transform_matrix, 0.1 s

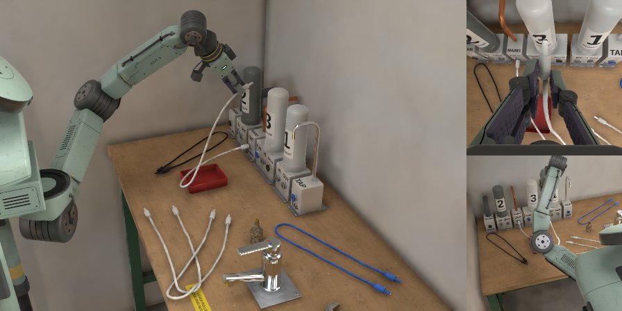R 794 150 343, 57 15 -81, 6 -99 -14, 13. Base. Camera 250 -1147 949, 33 80 -51, 93 -38 1
matrix: 0.818 0.064 0.572 0.794 -0.031 -0.987 0.155 0.150 0.574 -0.145 -0.806 0.343; gripper: 0.013
base: 0.000 0.000 0.000

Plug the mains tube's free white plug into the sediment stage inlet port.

matrix: 0.816 0.047 0.576 0.797 -0.029 -0.992 0.122 0.128 0.577 -0.116 -0.809 0.290; gripper: 0.000
